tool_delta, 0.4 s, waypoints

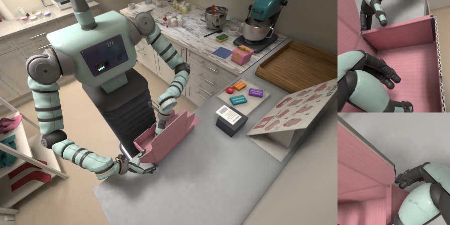R -139 709 275, 58 29 76, 52 59 -62, 80, tips 5 -4 104, 18 89 104, 4 89 105. L -105 713 411, -19 95 23, 15 -21 97, 31, tips 12 -17 105, 17 -61 105, 3 -61 105. Base. Camera 1676, -6 79 60, 100 7 0

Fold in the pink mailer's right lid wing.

R495506437494506487483t508507500i500486501m500488500 L462504528490511474500t501499499i500500500m500500500 B500500500
